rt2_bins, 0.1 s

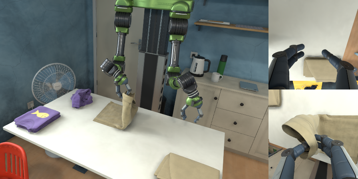R 497 37 204, 9 35 -93, 16 -93 -33, 0, tips 0 -8 141, 12 9 145, -12 9 145. L 497 472 183, 0 0 -100, 9 100 0, 47, tips 0 32 146, 12 -32 147, -12 -32 147. Base. Camera 1528 537 798, -83 -35 -42, -42 90 7

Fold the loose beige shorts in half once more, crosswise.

0 129 117 126 133 128 129 255 128 128 128 128 128 128 128 128 128 128 128 128 128 128 128 160 128 128 128 128 128 128 128 128 128 128 128 128
